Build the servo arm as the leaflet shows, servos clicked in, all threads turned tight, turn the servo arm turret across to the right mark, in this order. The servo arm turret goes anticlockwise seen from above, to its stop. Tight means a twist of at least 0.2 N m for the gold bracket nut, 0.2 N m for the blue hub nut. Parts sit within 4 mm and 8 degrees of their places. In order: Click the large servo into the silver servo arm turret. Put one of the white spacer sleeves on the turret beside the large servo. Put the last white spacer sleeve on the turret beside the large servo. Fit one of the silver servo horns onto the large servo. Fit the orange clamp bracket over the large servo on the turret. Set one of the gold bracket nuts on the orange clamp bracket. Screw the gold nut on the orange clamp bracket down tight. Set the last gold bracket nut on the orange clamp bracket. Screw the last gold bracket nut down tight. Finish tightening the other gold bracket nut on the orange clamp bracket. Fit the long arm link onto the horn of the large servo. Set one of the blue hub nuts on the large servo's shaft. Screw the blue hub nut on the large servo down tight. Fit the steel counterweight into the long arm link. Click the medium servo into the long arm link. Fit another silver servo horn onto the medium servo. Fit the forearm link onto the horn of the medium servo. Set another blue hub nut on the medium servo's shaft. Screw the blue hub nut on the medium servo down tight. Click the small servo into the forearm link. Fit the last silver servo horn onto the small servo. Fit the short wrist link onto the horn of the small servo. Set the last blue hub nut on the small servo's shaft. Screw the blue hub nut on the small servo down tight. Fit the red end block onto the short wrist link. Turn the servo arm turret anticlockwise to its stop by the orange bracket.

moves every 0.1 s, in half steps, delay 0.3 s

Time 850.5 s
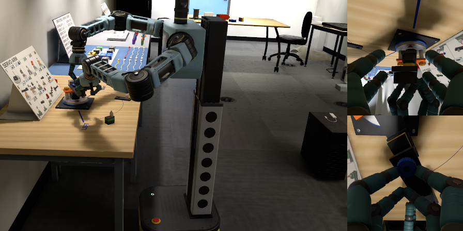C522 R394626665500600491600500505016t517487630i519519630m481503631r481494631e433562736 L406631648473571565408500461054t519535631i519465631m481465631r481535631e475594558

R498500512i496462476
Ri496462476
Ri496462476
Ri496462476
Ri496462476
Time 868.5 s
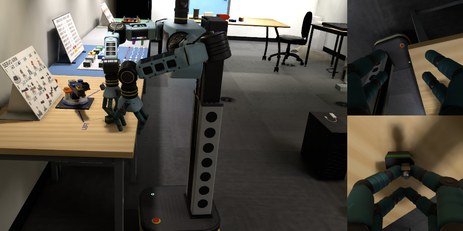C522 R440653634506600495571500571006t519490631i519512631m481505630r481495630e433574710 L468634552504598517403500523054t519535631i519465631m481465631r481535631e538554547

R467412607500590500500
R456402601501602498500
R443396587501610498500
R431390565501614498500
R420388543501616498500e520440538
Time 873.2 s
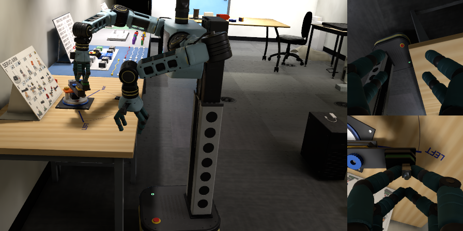C522 R400619649495600495550499413006t518491630i519513631m481505630r481495630e433554721 L468633552504598517403499523054t519535631i519465631m481465631r481535631e538555546

R496520503
R496512503
R496504503
R498496504
R499490502
R501486503
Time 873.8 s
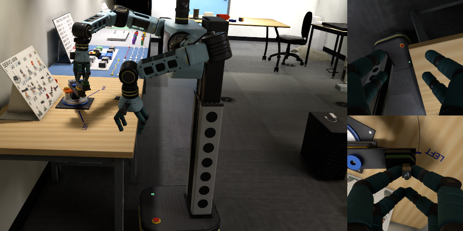C522 R400619649496600496550498413006t518491630i519513631m481505630r481495630e433554721 L468634552504598517403500523054t519535631i519465631m481465631r481535631e538555546

R503486504
hold
R504492502
hold
hold
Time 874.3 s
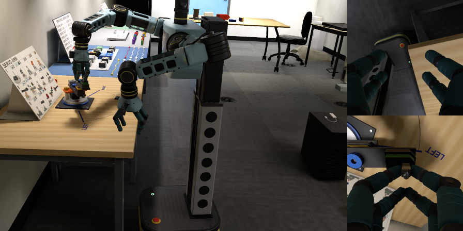C522 R399617649495600495550498413006t519490630i519512631m481505630r481495630e434553722 L467634552504598517403500523054t519535631i519465631m481465631r481535631e538555547

Rt500508497i500488495m500490495r500510495
Rt500501500i500501500m500499500r500499500
R504496502t500498500i500502500m500502500r500498500
Rt500496500i500504500m500504500r500496500
Rt500492499i500507499m500510500r500491500
Ri500505499m500510500r500490500
Rt500497500i500502500m500508501
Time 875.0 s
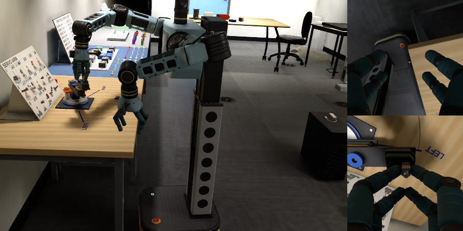C522 R399617649494600495550498413010t519488631i519514632m481506630r481492631e434553722 L468633552504598517403500523054t519535631i519465631m481465631r481535631e538554547

hold
R501492503
R501480503m500502500r500499501
R501466503
R504458502m500501500
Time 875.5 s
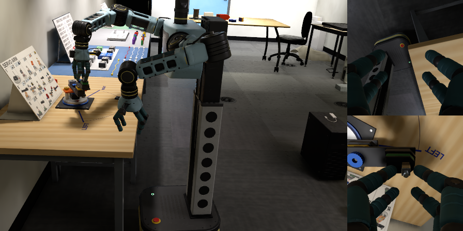C522 R399617649495600495550498413022t519481631i519519631m481517631r481483630e434553722 L468634552504598517403500523054t519535631i519465631m481465631r481535631e538555547

R503460504
hold
hold
hold
R502498501
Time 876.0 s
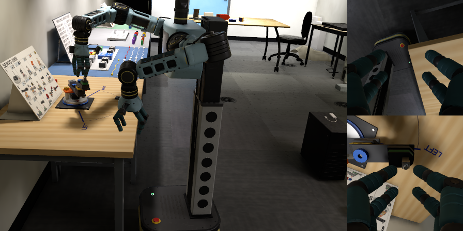C522 R399612649495600495550499413021t519482631i519519631m481519631r481481631e434551722 L468634552504598517403500523054t519535631i519465631m481465631r481535631e538555547

hold
R503498506t500494500i500505500m500506500r500494500
R505492523499504502500t500490500i500509500m500509500r500491500
R508488548499508502500
R516490584500514500500m500505500
R519498615500518500500
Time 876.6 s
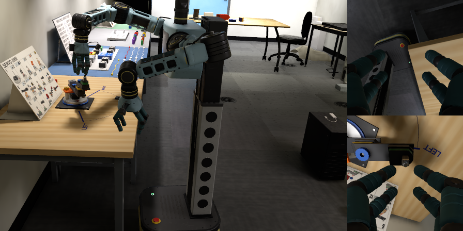C522 R400609649495600495550499413023t519480631i519520631m481520631r481480631e435550722 L468634552504598517403500523054t519535631i519465631m481465631r481535631e538555547

R525514639501524498500
R525530650501530498500e531498631
R528542654501532498500
R528546654501532498500
R528548654501530498500
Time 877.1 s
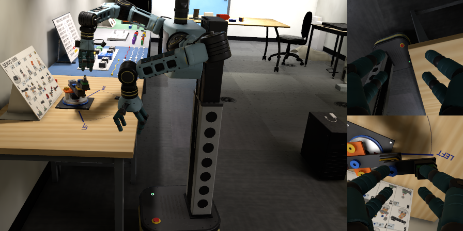C522 R402609669493600495539499408040t519472631i519528631m481528631r481473631e436548739 L468634552504598518403500523054t519535631i519465631m481465631r481535631e538555547

R528550654501528498500
R527550656501528498500
R527550656503530499500
R528550657503530499500
R528550654503530499500
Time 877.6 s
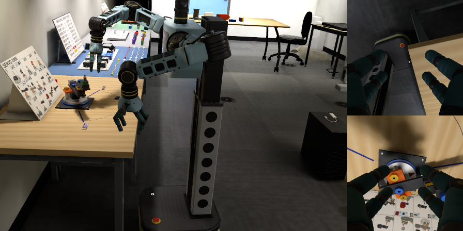C522 R407618696492600496521498402040t519472631i519528631m481528631r481472631e447551765 L468634552504598518403500523054t519535631i519465631m481465631r481535631e538554546

R528550654503530499500
R528552654503530499500
R528552654503530499500
R528552657503530499500
R528550657503530499500
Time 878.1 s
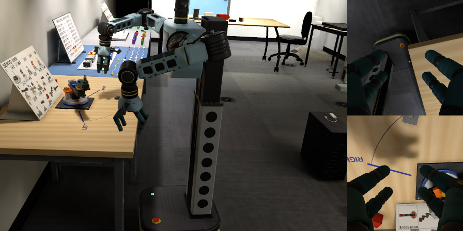C522 R412629731492600498498498400040t519472631i519528631m481528631r481472631e466562786 L468633552504598518403500523054t519535631i519465631m481465631r481535631e538554546

R528550657503530499500
R528550657503530499500
R527550656503528499500e572532505
R527550656503528499500
R528550654503530499500
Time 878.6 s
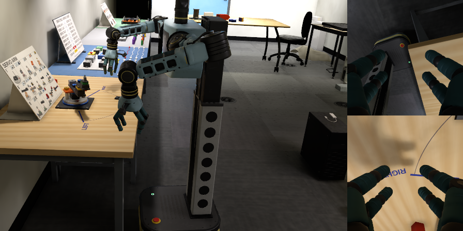C522 R417639762492600500478498403040t519472631i519528631m481528631r481472631e488572794 L468633552504598517403500523054t519535631i519465631m481465631r481535631e538554546

R527550651504528500500
R526546644504528500500
R523538622504522500500
R519528595502518501500e507506499
R513518560503512499500
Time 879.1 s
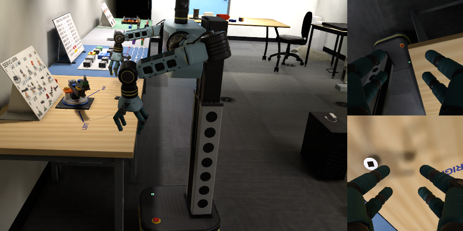C522 R421649792492600502459498409040t519472631i519528631m481528631r481472631e500577795 L468633552504598517403500523054t519535631i519465631m481465631r481535631e538554546

R508508532
hold
R503500504502500501500
hold
hold
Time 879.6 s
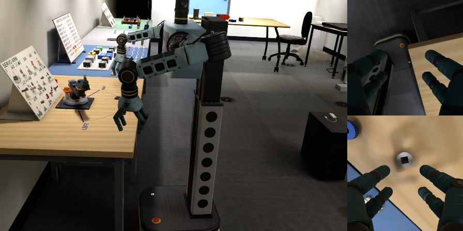C522 R424654808493600503450499414040t519472631i519528631m481528631r481472631e501578795 L468633552504598517403500523054t519535631i519465631m481465631r481535631e538555546

hold
hold
hold
R499498497
hold
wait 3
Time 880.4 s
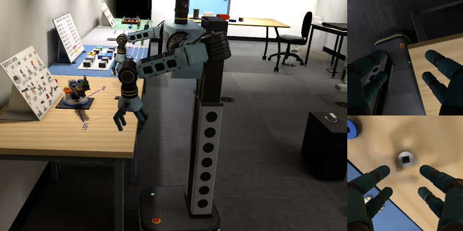C522 R424654808493600504450500413040t519472631i519528631m481528631r481472631e501578795 L468633552504598517403500523054t519535631i519465631m481465631r481535631e538555546

R503520499
R503538499
R503552499e474484502
R502552501e472482501
R503538499
hold
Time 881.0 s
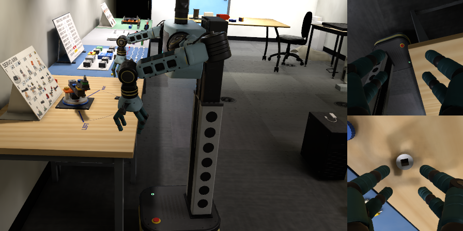C522 R424657808493600504450500413040t519472631i519528631m481528631r481472631e500577795 L468633552504598517403500523054t519535631i519465631m481465631r481535631e538555546

hold
hold
Ri500501500
R500502500t500501500
Rt500512500i500488500m500488500r500513500
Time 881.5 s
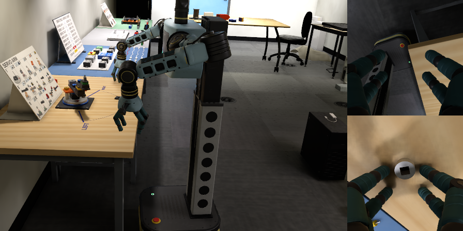C522 R424663808493600504450500414040t519471631i519527631m481528631r481472631e496575795 L468634552504598517403500523054t519535631i519465631m481465631r481535631e538555546

hold
Rt500512500i500488500m500489500r500508500
Rt500502500i500497500r500505500
Rt500504498i500493497m500496498r500506497
Rt500508497i500487495m500491496r500511495
Rt500511496i500481493m500487494r500515493
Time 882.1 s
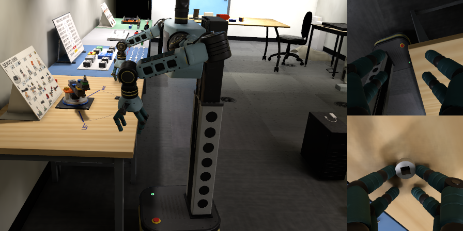C522 R424663807493600504450500414024t519481632i519521632m481516631r481483632e496575795 L468634552504598517403500523054t519535631i519465631m481465631r481535631e538555546

Rr500511495
R502492496502498501500t500511496m500493497
R501472489502496501500r500505498
R498456462502484501500
R496448423500466500500
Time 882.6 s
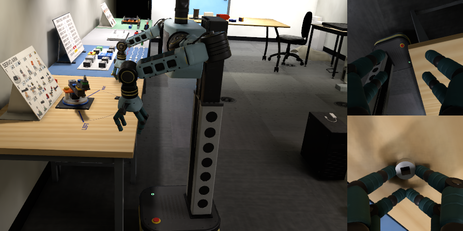C522 R424663807493600504450499414022t519482631i519520631m481507627r481495627e496575795 L468633552504598517403500523054t519535631i519465631m481465631r481535631e538555546

R492448384500450500500
R492448361500438500500
R489448348500434500500
R489448344498432499500
R489448344498432499500
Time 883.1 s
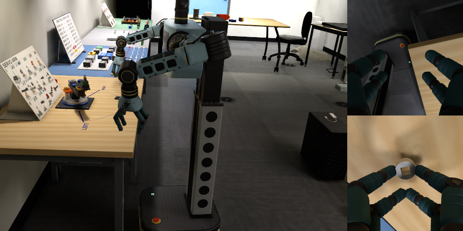C522 R423656797492600503463500407022t519482631i519520631m481507627r481495627e500575795 L468633552504598517403500523054t519535631i519465631m481465631r481535631e538555546

R489448344499430497500
R492448343499430497500
R490448342498430499500
R490448342498430499500
R490448342498430499500e397472471 Le500502500
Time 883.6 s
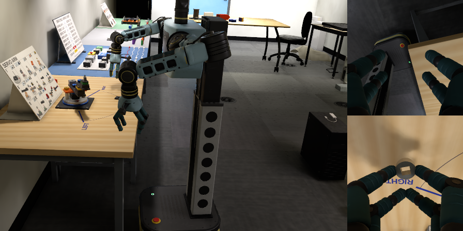C522 R420644763492600500514501401022t519482631i519520631m481507627r481495627e494573795 L468633552504598517403500523054t519535631i519465631m481465631r481535631e538555546

R492450343498430499500
R491448345498432499500
R491448345498432499500
R489446344498432499500
R490448342498430499500e387454406
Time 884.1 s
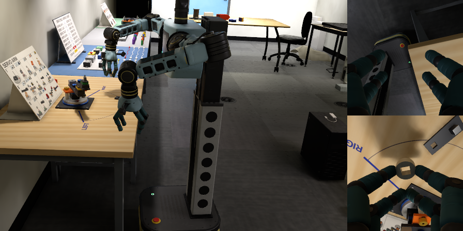C522 R418635734493600496555501417022t519482631i519520631m481507627r481495627e475569790 L468633552504598517403500523054t519535631i519465631m481465631r481535631e538555546

R490448342498430499500
R490448342497430501500
R492446343497430501500
R492446343497430501500
R492446343497432501500
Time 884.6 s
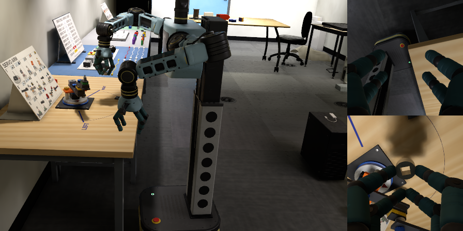C522 R416624700497600494590500456022t519482631i519520631m481507627r481495627e452560774 L467634552504598517403500523054t519535631i519465631m481465631r481535631e538555546

R491448345497432501500
R491450349497434501500
R494456365497442501500
R496464391497452501500
R498474424497466501500
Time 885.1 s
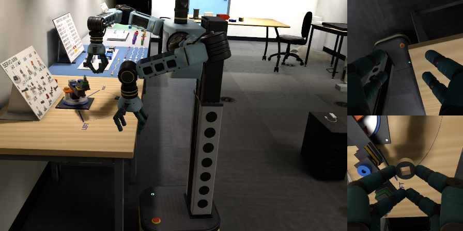C522 R414614671500600493600500498022t519482631i519520631m481507627r481495627e437555748 L468634552504598517403500523054t519535631i519465631m481465631r481535631e538555546

R500484459497480501500
hold
hold
hold
hold
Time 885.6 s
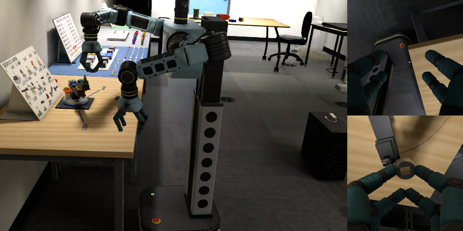C522 R413607649503600493595499530022t519482631i519520631m481507627r481495627e433554728 L468634552504598517403500523054t519535631i519465631m481465631r481535631e538555547

hold
hold
hold
R502498505
hold
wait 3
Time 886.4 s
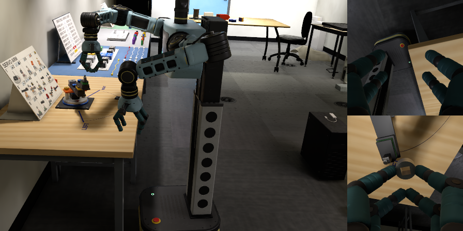C522 R413607649503600492595500531022t519482631i519520631m481507627r481495627e433554727 L468634552504598517403500523054t519535631i519465631m481465631r481535631e538555547

R484504496500498500500
R467508489500494500500
R458514486
R462518486499494502500
R474524493
R488524498
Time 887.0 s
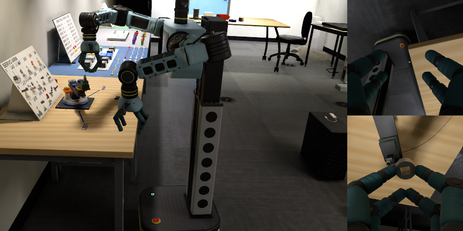C522 R410608649503600493595499532022t519482631i519520631m481507627r481495627e433555726 L468634552504598517403500523054t519535631i519465631m481465631r481535631e538555547

R497518501
hold
hold
hold
hold
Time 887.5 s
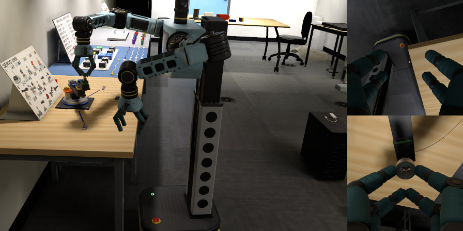C522 R405612647503600493594500534022t519482631i519520631m481507627r481495627e433557722 L468634552504598517403500523054t519535631i519465631m481465631r481535631e538555547

R503500504
R504502505500498500500
R504510505
R503516504
R501516503
hold
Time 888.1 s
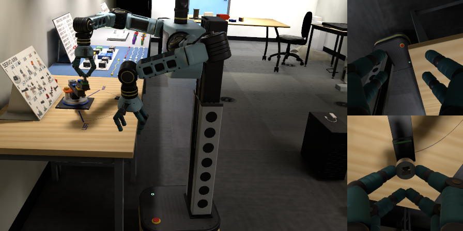C522 R405613647503600492594500535022t519482631i519520631m481507627r481495627e433558722 L468634552504598517403500523054t519535631i519465631m481465631r481535631e538555547

hold
hold
R503508504
R503514504
R503520504e499504497
R501518503e500500496
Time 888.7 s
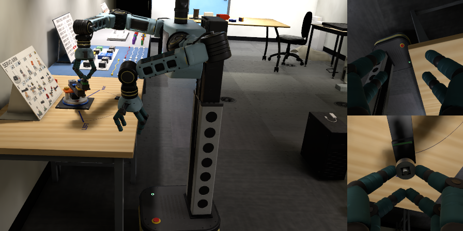C522 R405615647503600493594500535022t519482630i519520631m481507627r481495627e432559722 L468634552504598517403500523054t519535631i519465631m481465631r481535631e538555547

Re500500496
hold
hold
hold
Rt500508497i500486495m500496498r500504498
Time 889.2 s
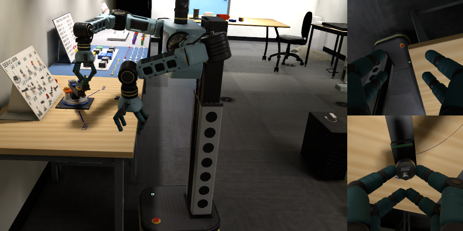C522 R405618647503600493594500535022t519482630i519520631m481507627r481495627e432559722 L468634552504598517403500523054t519535631i519465631m481465631r481535631e538555547

Rt500503500i500495499m500499500r500501500
R501500503t500499500i500501500m500501500r500499500
Rt500497500i500503500m500503500r500497500
Rt500495500i500505500m500505500r500495500
Rt500491500i500508500m500514502r500485503
R504498502t500494500i500506500m500515503r500484503
Rt500497500i500502500m500512503r500486503
Ri500499500m500507502
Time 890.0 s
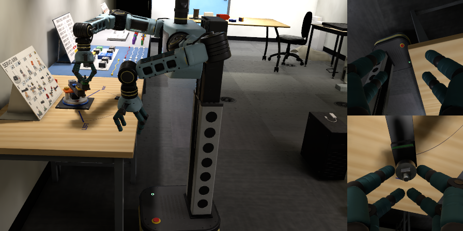C522 R405619647503600493594500535031t519477631i519524631m481511628r481491627e432559722 L467634552504598517403500523054t519535631i519465631m481465631r481535631e538555547

Rm500504501r500495501
hold
R503490504m500502500
R503480504
R504470502
R504466502
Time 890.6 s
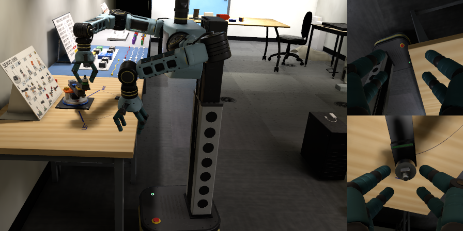C522 R405618647503600493594500535039t519473631i519527631m481526631r481474631e432559722 L468634552504598517403500523054t519535631i519465631m481465631r481535631e538555547

R502474501
hold
R501494503
hold
hold
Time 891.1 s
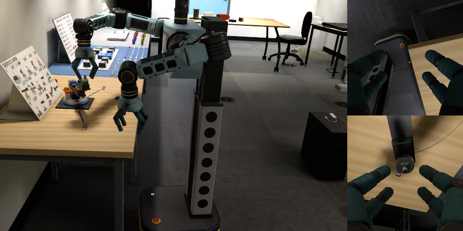C522 R405614647503600492594500535039t519473631i519527631m481527631r481474631e433557722 L468634552504598517403500523054t519535631i519465631m481465631r481535631e538555547

R506484515500502500500t500504500i500495500m500495500r500505500
R509468530500506500500
R517460564498514499500t500505500i500495500m500495500r500505500
R525468596498522499500t500501500i500497499m500497499
R531496624500528500500t500505499i500492498m500492498r500508498
R535528637501530498500t500501500i500497499m500497499r500503499
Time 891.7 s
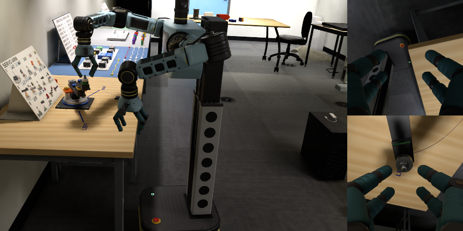C522 R406611648503600493594500534032t519475631i519524631m481524631r481477631e433556724 L468634552504598518403500523054t519535631i519465631m481465631r481535631e538555547

R537554641501530498500t500505499i500492498m500492498r500507498
R538566639501530498500t500500501i500503501m500503501r500497501
R538570639501532498500
R538572639501532498500t500498501
R540572640502532496500e576532615
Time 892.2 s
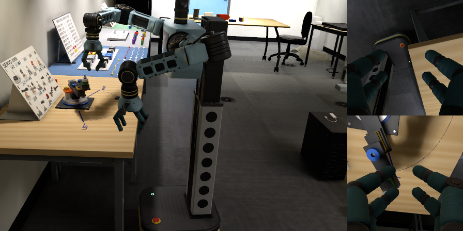C522 R411611671500600491599501517021t519480630i519517630m481517630r481483630e437555748 L468634552504598518403500523054t519535631i519465631m481465631r481535631e538555547

R538572639501530498500e586532606
R538572639501530498500r500499500
R538572639501530498500
R538570639501530498500
R537570636501530498500
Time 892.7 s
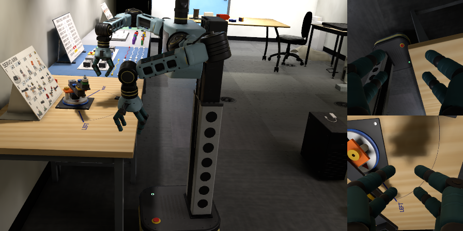C522 R417624696499600491600501497025t519479631i519521631m481521631r481480631e450562773 L468634552504598518403500523054t519535631i519465631m481465631r481535631e538555547

R536568634501530498500
R536564627501528498500
R531554606503524499500
R523542583503520499500
R515526552
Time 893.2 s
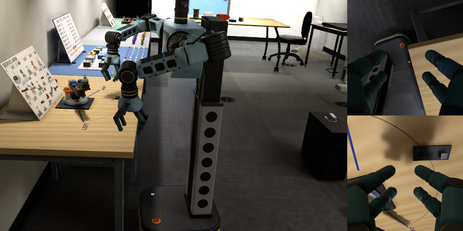C522 R424639724498600491597500476026t519479631i519521631m481521631r481479631e474570790 L468634552504598517403500523054t519535631i519465631m481465631r481535631e538555546

hold
hold
hold
hold
hold
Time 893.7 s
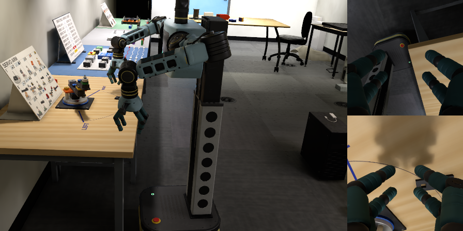C522 R429648742497600492592499462026t519479631i519521631m481521631r481479631e487572794 L468633552504598517403500523054t519535631i519465631m481465631r481535631e538555546

hold
hold
R501500498
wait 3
B499501501
B492505508
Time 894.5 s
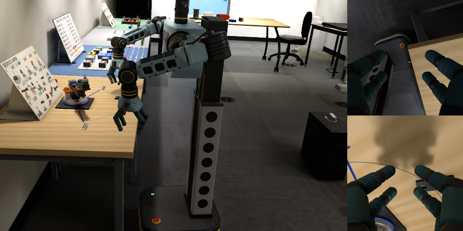C522 R429648742497600492592500462026t519479631i519521631m481521631r481479631e487572794 L468634552504598517403500523054t519535631i519465631m481465631r481535631e538555546

B479511520
B465518533
B456523541
B454524544
B458522540
L492500502498500499500 B469517530
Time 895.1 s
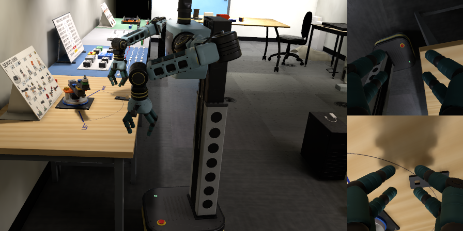C522 R432649735498600492594499467026t519479631i519521631m481521631r481479631e489572789 L481633547504598517402500518054t519535631i519465631m481465631r481535631e553554544

B484509515
hold
hold
hold
hold
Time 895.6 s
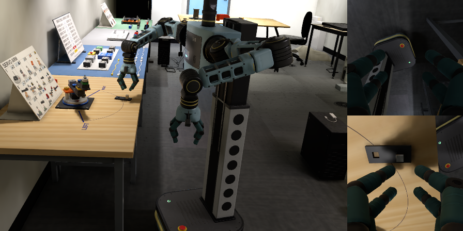C522 R447647715498600492598500478026t519479631i519521631m481521631r481479631e494572776 L518634534500598518400499506054t519535631i519465631m481465631r481535631e587555541

hold
hold
hold
hold
hold
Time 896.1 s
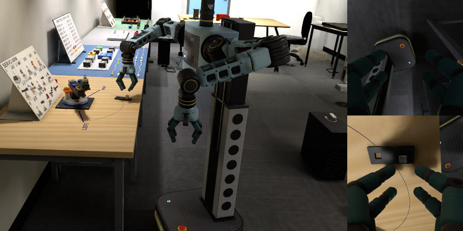C522 R445648716499600492598499478026t519479631i519521631m481521631r481479631e494572777 L516634535501599517400500506054t519535631i519465631m481465631r481535631e586555541

hold
hold
R500516500
R496534500500498500500
R496550500
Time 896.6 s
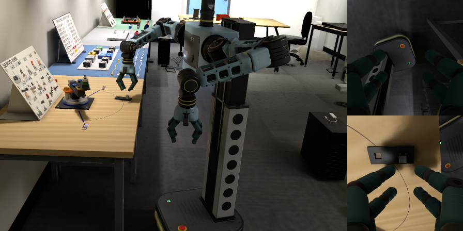C522 R445648716499600492598500478026t519479631i519521631m481521631r481479631e494572776 L516634535501599517400500506054t519535631i519465631m481465631r481535631e586555541

R496556500
R499554502
R501548503501500503500
R502532501
hold
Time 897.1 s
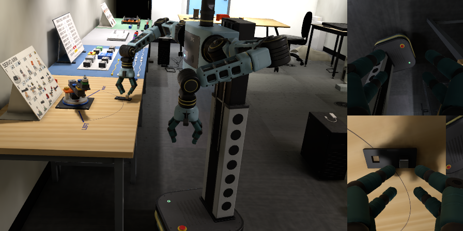C522 R445655715499600492598499479026t519479631i519521631m481521631r481479631e491573775 L516634535501599517400500506054t519535631i519465631m481465631r481535631e586555541

hold
R502502501
hold
hold
Rt500505500i500495500m500495500r500505500
